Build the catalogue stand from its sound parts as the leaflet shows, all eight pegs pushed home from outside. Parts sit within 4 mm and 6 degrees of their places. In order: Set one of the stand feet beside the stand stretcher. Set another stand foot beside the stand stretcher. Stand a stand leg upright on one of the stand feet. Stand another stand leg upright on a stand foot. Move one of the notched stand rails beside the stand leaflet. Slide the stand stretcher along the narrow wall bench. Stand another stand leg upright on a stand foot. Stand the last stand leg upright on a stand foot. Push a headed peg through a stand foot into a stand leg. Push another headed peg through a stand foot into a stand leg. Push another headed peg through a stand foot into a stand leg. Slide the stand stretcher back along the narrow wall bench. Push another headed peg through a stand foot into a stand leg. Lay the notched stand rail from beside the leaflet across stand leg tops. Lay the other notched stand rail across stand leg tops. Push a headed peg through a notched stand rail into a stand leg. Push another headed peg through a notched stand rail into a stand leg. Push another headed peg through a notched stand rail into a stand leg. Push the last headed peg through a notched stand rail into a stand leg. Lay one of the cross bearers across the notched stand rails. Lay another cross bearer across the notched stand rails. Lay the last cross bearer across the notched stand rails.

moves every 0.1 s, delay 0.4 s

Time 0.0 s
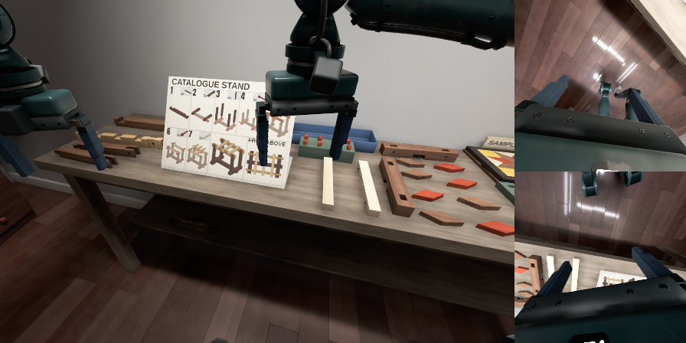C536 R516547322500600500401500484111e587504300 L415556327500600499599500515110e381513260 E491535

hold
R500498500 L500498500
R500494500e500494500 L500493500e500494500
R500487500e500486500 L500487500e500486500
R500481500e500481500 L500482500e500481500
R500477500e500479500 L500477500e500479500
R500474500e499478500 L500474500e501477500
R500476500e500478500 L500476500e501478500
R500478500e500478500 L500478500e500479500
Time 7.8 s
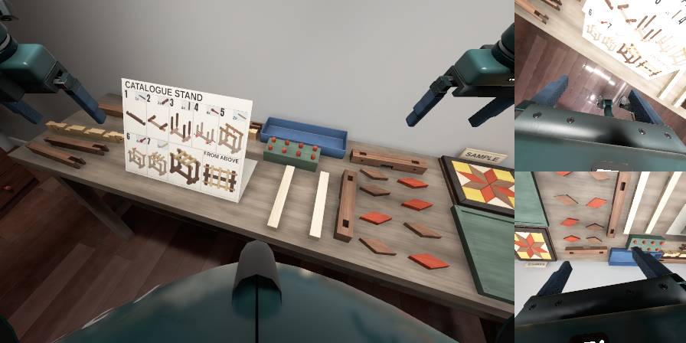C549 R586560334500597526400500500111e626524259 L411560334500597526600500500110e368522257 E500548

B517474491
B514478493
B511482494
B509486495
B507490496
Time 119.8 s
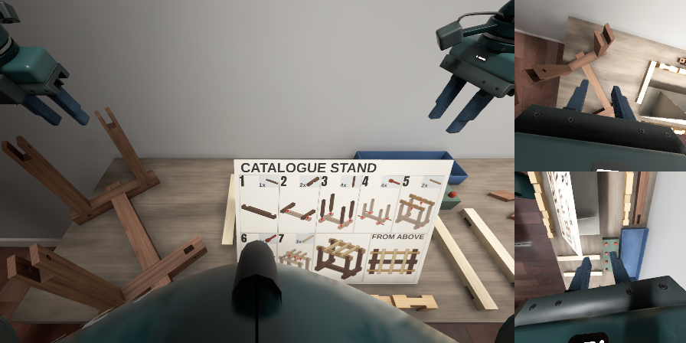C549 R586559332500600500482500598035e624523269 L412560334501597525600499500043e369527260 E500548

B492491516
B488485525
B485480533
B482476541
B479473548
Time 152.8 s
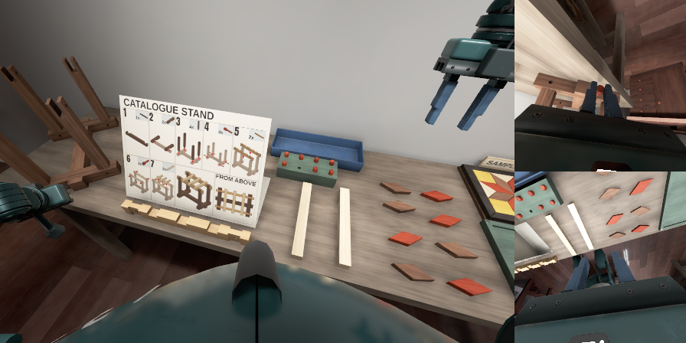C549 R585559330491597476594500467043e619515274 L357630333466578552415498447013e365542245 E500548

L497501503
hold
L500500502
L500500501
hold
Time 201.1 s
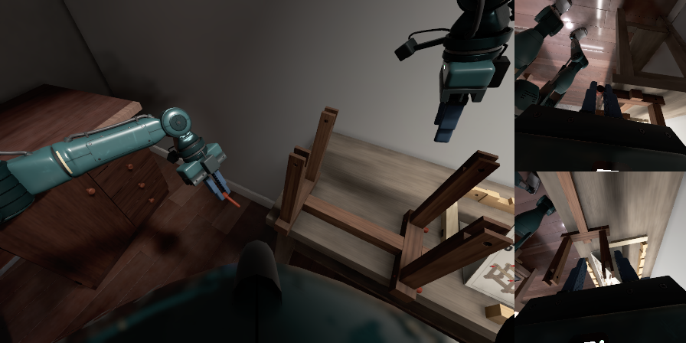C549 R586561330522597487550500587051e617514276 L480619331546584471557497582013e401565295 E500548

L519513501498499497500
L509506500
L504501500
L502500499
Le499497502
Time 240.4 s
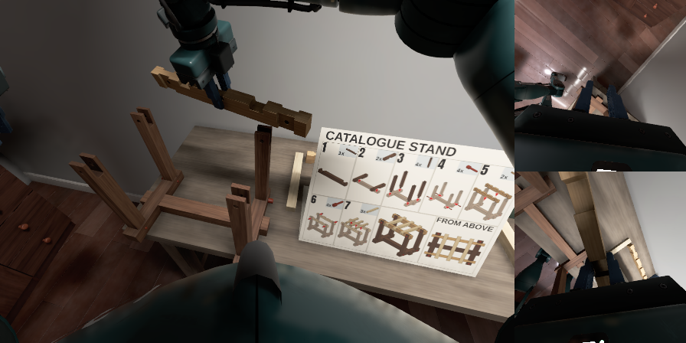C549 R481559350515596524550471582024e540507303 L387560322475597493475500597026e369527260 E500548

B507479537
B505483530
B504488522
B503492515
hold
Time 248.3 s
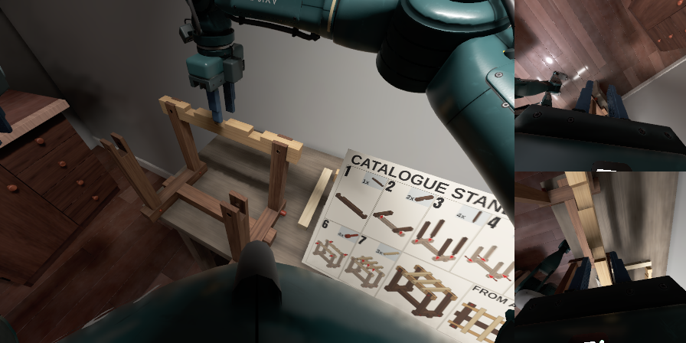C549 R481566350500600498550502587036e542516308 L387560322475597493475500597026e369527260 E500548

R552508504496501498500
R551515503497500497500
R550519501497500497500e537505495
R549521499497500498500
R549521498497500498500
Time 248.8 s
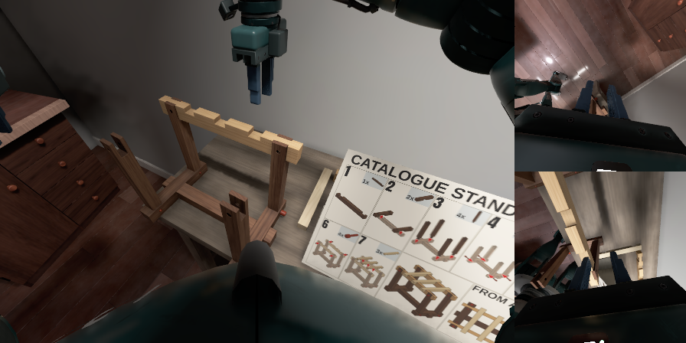C549 R500558351503600493552504585036e559512308 L387560322475597493475500597026e369527260 E500548

R549523497497500497500
R547524496497500497500
R546524495498500496500
R547525494498499496500
R547525494498499496500
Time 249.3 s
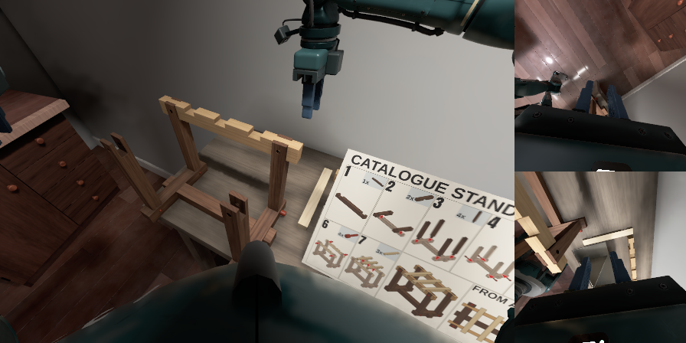C549 R531568352507599487552507585036e580516305 L387560322475597493475500597026e369527260 E500548

R547526494498499496500
R547526494498499495500e521508488
R546527493498499495500e519507488
R544529493499498495500
R544532493499498495500
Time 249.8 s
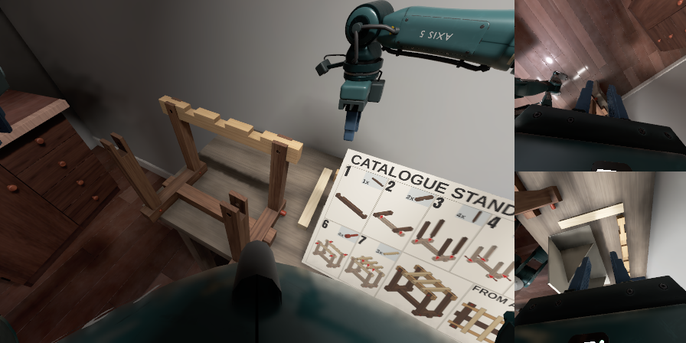C549 R556581349514598484552507585036e596522299 L387560322475597493475500597026e369527260 E500548

R543533494500499496500
R542536493500499496500
R539537493501498496500
R535537493501498497500
R528533494501499498500
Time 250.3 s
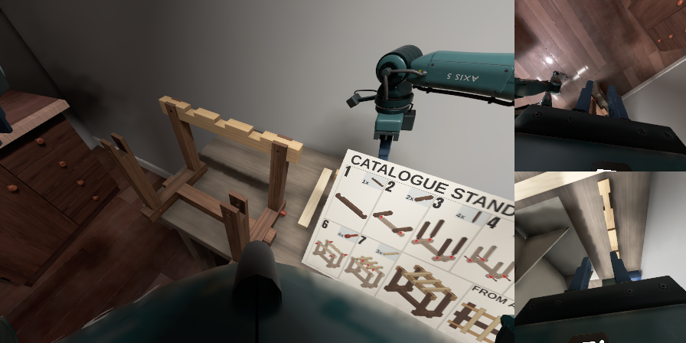C549 R581597346523596482550505586036e606528293 L387561322475597493475500597026e369527260 E500548

R520528495501499498500
R512521497
R505512499
R501506500
hold
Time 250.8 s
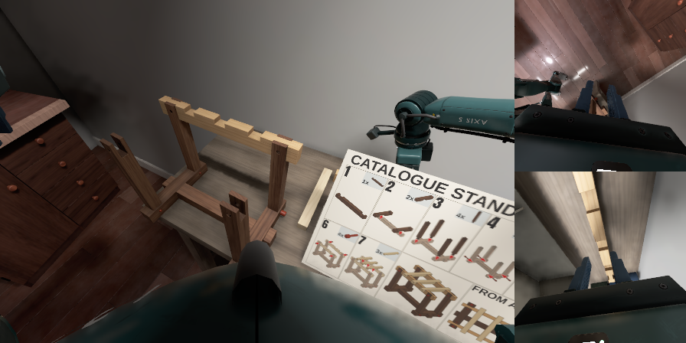C549 R601617343528594483549501587036e613537288 L387561322475597493475500597026e369527260 E500548

hold
hold
R500504500
R500510500
R500516500
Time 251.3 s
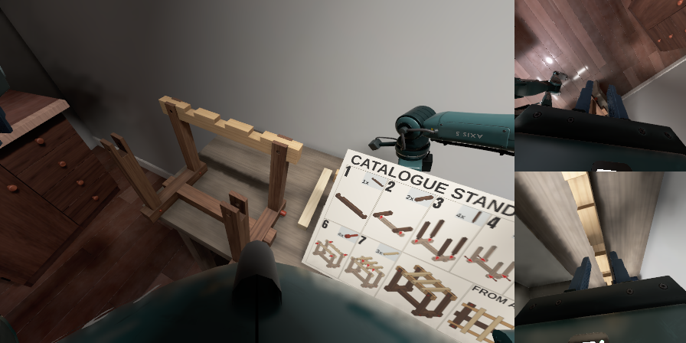C549 R605623342530594484548500588036e613539287 L387561322475597493475500597026e369527260 E500548

R500519500
R500519500
R501517500
R500513500e495503505
R500508500e497502503
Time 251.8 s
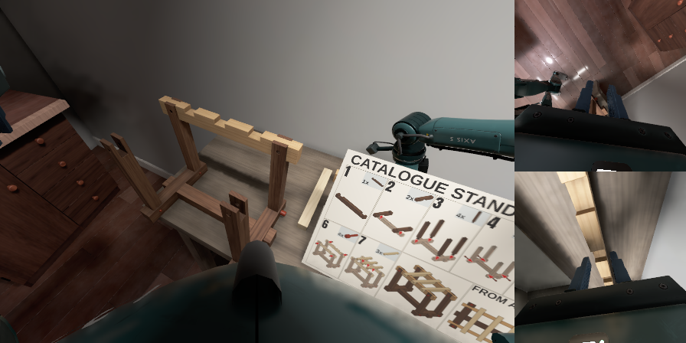C549 R604628342529594483548500588036e612541288 L387561322475597493475500597026e369527260 E500548

R500503501e499501501
hold
hold
hold
R500500500500500500464
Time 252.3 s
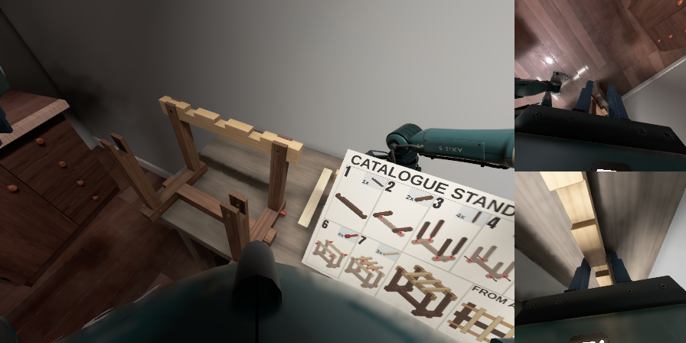C549 R604635342529594484548500588036e610545290 L387561322475597493475500597026e369527260 E500548

hold
hold
hold
hold
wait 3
R500498500
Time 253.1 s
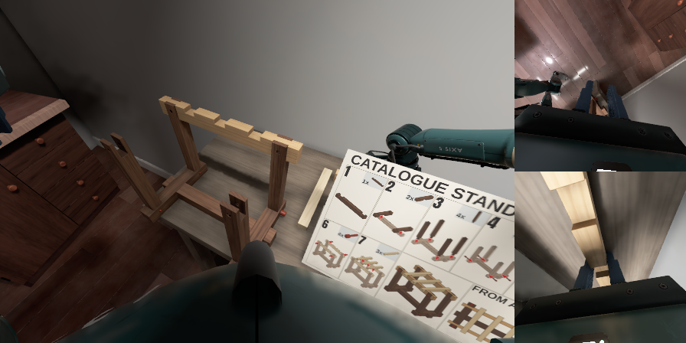C549 R604636342529594484548500588025e610545290 L387560322475597493475500597026e369527260 E500548

R500495500
R499487500
R498478500
R493469502499498502500
R486463504497495504500
R478459505496492506500
R470458507495489509500
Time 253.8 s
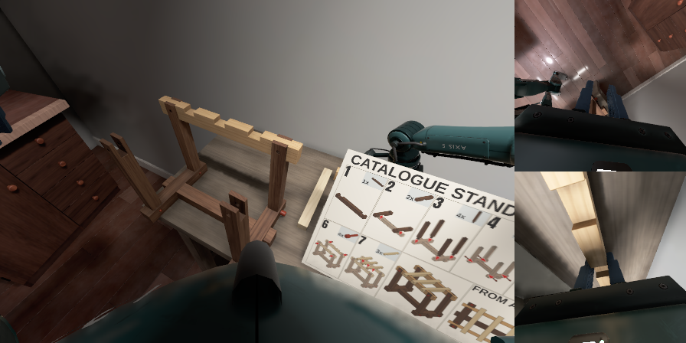C549 R604633342529594484548500588024e611543290 L387560322475597493475500597026e369527260 E500548

R464459508494486511500
R462460508493484512500
R461461508494482512500
R459462508496481513500
R458463507497480514500e486486510
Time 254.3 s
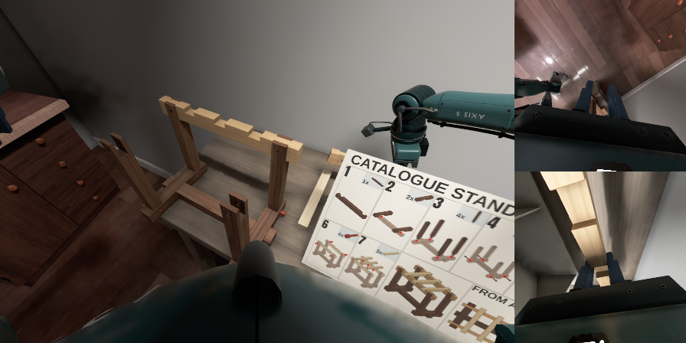C549 R595613344523596482537509593024e612535289 L387560322475597493475500597026e369527260 E500548

R457465506497478515500
R456465504499477516500
R457467502501477516500
R456467499504475515500
R454468496506474514500
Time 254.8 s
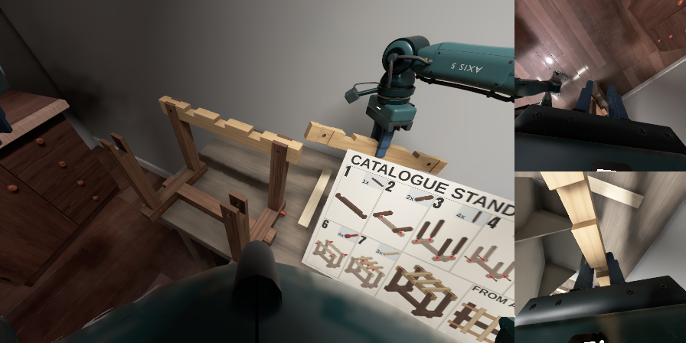C549 R571590348505597477494523597024e605529294 L387560322475597493475500597026e369527260 E500548

R453468493509474514500
R452467490511473513500
R453468486513473511500e495488500
R452469483514472510500e495486499
R454472481514473508500
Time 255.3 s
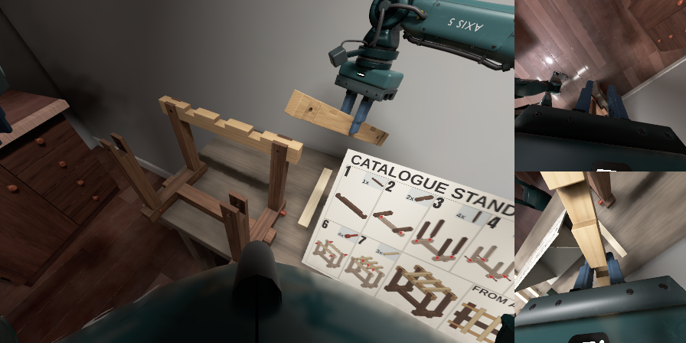C549 R547573347487597482444508583024e600525297 L387560322475597493475500597026e369527260 E500548

R453473480515473507500
R454476480514473506500
R455479480513474504500
R455482480512473504500
R454486480511472503500
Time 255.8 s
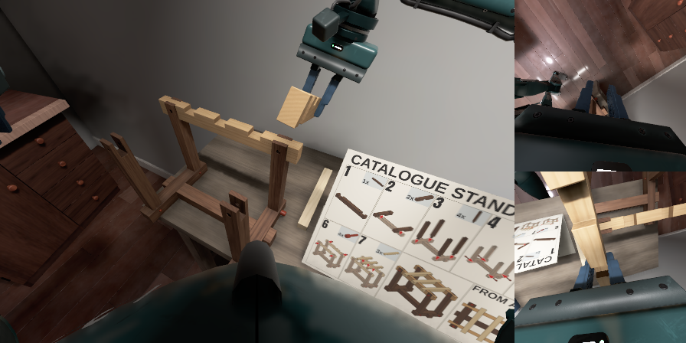C549 R521556339474597497412478541024e596519298 L387560322475597493475500597026e369527260 E500548

R453492481510472503500e471494510
R452497481509472503500
R451503482508471504500
R451510482507471504500
R451516482507471504500
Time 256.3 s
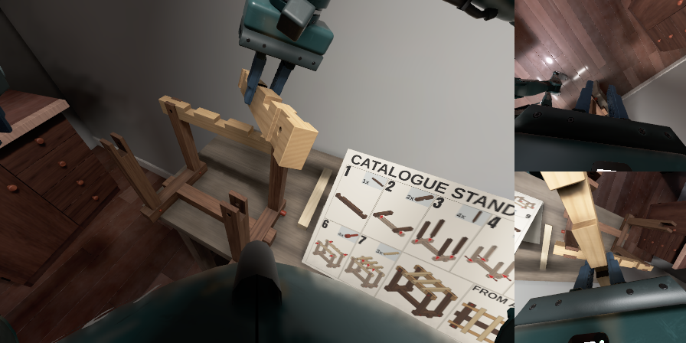C549 R499547329467594504406468491024e585515303 L387560322475597493475500597026e369527260 E500548

R453520483508473504500
R459522485507476504500
R468522489505482504500e476513504
R479520493504488503500
R490515496502494501500
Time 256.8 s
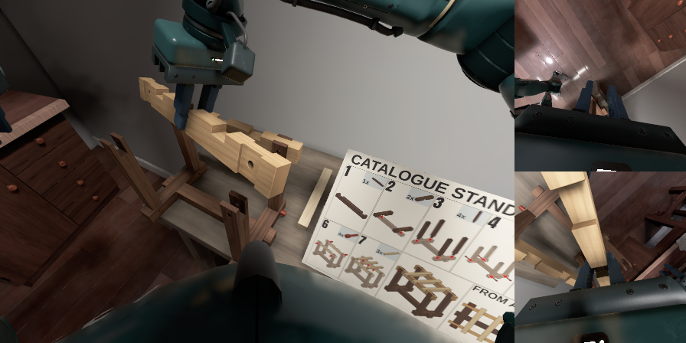C549 R469551318460591497432468434024e566518309 L387560322475597493475500597026e369527260 E500548

R497510498
R500505500
R501503500
hold
hold
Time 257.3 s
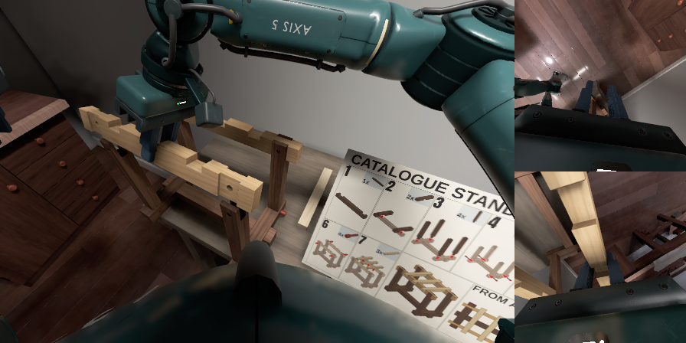C549 R456562313457590493452471417024e554525311 L387560322475597493475500597026e369527260 E500548

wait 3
R500502500
R500505500
R500506500
R501505500
R501503501
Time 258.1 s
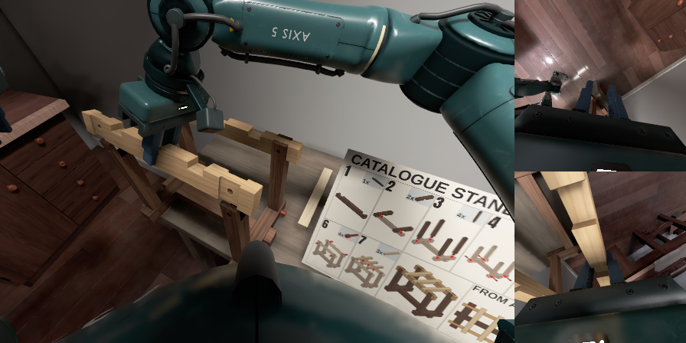C549 R457563313457590493452471417024e554525311 L387560322475597493475500597026e369527260 E500548

R501501502
R502500503
R502499503
R500499502
R498499501
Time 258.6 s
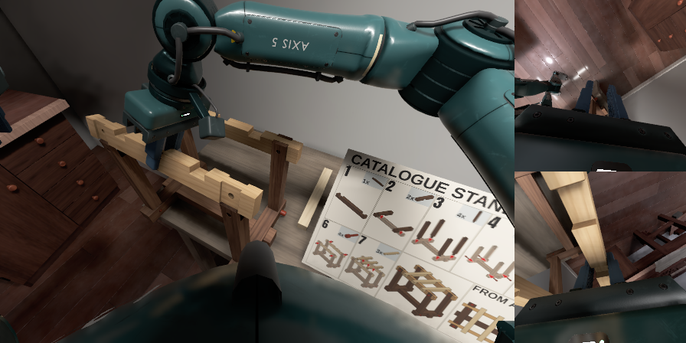C549 R457566313457590493452470417024e555527311 L387560322475597493475500597026e369527260 E500548

R498500501
R498500501
R500500500
hold
R502499499
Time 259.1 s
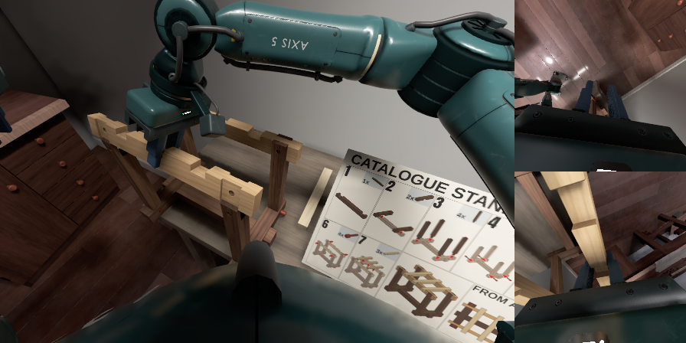C549 R457566314457590493452470417024e555527311 L387560322475597493475500597026e369527260 E500548

R502499499
R502500500
R501500502
R501500503500499500500
R500500502501499500500
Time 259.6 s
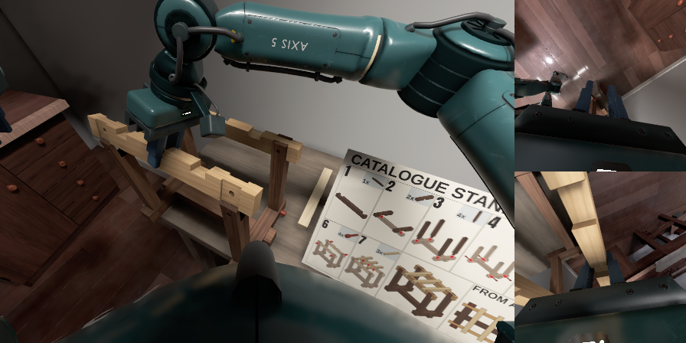C549 R457566314457590493452470418024e555527311 L387560322475597493475500597026e369527260 E500548

R500500501507500496500
R500500499514500492500
R499500498516500491500
R499502498514500492500
R499503498509500494500
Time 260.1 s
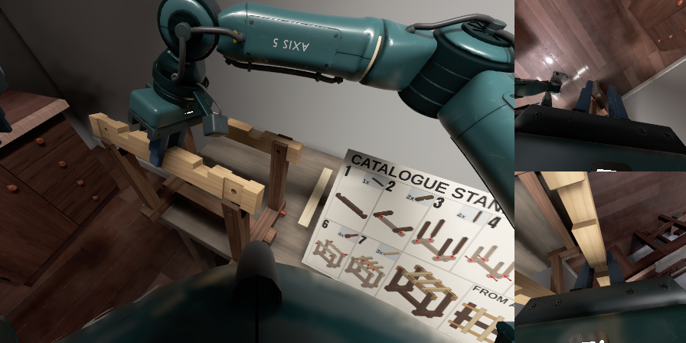C549 R457566315458590494452472417024e555528311 L387560322475597493475500597026e369527260 E500548

R500504498504500497500
hold
hold
hold
R500506499501500500500
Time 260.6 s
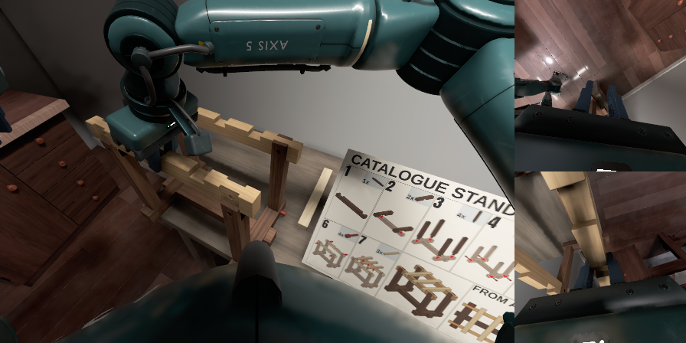C549 R457568314470594516450499413024e549518309 L387560322475597493475500597026e369527260 E500548

R500513499
R500516499
R500515500
R500511500
R500506500
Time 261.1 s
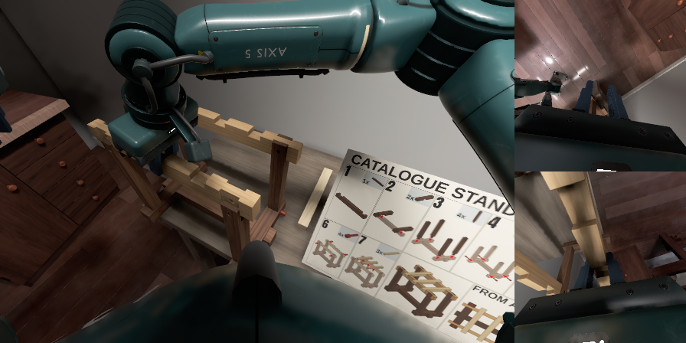C549 R457570314471594517450500413024e548519309 L387560322475597493475500597026e369527260 E500548

R500503499
hold
hold
R500502500500500500511
hold
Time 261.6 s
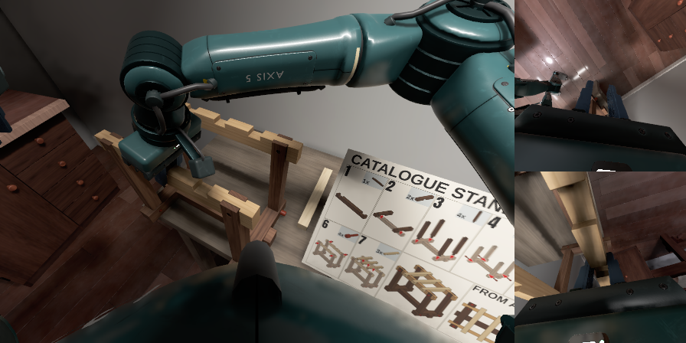C549 R456576314470594517450500413024e548522310 L387560322475597493475500597026e369527260 E500548

hold
hold
hold
R502497499
R503492499
R505485498
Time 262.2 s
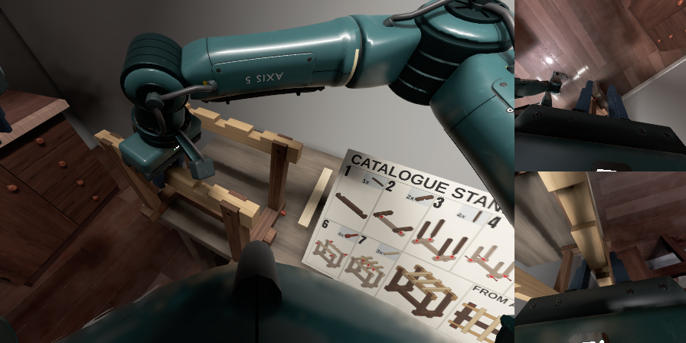C549 R456576314470594517450500413035e548522310 L387560322475597493475500597026e369527260 E500548

R508478496
R516472497500502500500
R525470500499504500500
R536472504499506500500
R545476507500508500500e541486493
R550482509500509500500e546490491
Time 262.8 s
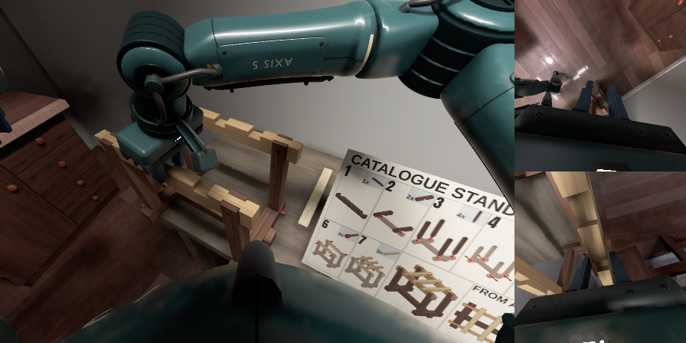C549 R459570313470594517450500413035e550519309 L387560322475597493475500597026e369527260 E500548

R553487510499510499500e547496489
R554491511499510499500e548501487
R556494512499510500500e549504484
R556497512498510500500e548506481
R557499511498511500500
